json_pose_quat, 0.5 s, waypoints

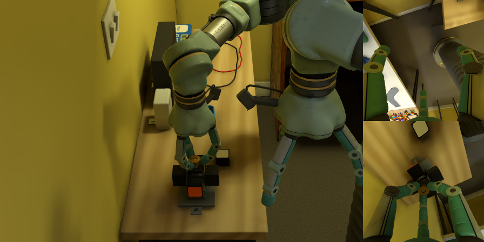R 622 -63 106, 0 0 -100, -23 97 0, 18, tips 0 -17 146, 15 9 146, -15 8 146. L 512 230 305, 0 0 -100, 0 -100 0, 142, tips 0 82 147, 71 -41 147, -71 -41 147. Camera 783 786 862, -13 -79 -60, -97 21 -7
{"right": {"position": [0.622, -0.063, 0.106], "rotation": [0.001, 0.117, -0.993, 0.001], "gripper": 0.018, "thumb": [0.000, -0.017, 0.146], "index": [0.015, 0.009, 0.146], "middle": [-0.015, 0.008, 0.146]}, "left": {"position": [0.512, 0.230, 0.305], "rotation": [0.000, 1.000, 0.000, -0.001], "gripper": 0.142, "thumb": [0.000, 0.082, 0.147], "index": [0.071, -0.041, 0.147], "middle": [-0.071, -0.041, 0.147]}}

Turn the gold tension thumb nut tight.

{"right": {"position": [0.622, -0.064, 0.106], "rotation": [0.002, -0.478, -0.878, 0.001], "gripper": 0.004, "thumb": [0.000, -0.008, 0.142], "index": [0.001, 0.003, 0.139], "middle": [-0.002, 0.000, 0.138]}, "left": {"rotation": [0.000, 1.000, 0.000, 0.000]}}
